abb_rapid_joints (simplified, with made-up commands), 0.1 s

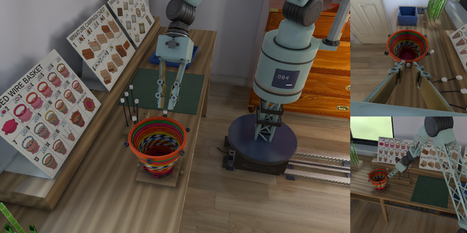R joints 47 37 111 87 26 -118, 730 -536 227, 64 -3 -77, -12 -99 -6, 26. Torso joints 161. Base. Camera 1506 -341 859, -74 -15 -66, -20 98 0
MoveAbsJ [47.2,36.9,110.9,86.7,26.4,-118.3], v10, fine, tool0;
g_MoveTo 26.4;
Set_torso [161.4];
Set_base [0.0,0.0,0.0];

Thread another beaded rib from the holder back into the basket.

MoveAbsJ [47.6,34.7,110.1,74.6,25.3,-102.9], v500, fine, tool0;
Set_base [0.0,0.1,0.0];
